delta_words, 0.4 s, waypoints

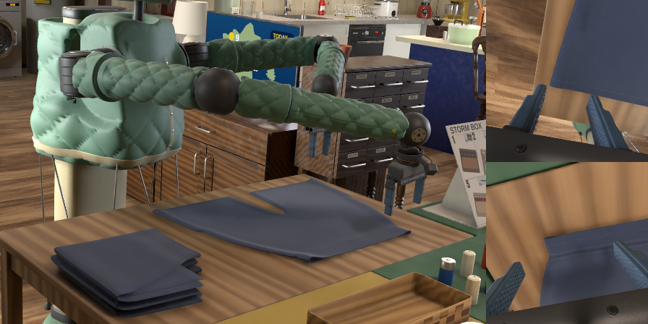R 463 601 1856, 3 99 11, -75 10 -65, 110. L 281 586 2288, 0 100 0, -75 0 -66, 51. Base. Camera 694, 2 27 96, 100 -7 0

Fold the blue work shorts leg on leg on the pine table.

R right 18 up 12 away 27 tipnear 6 tipleft 2 L right 0 B500500500
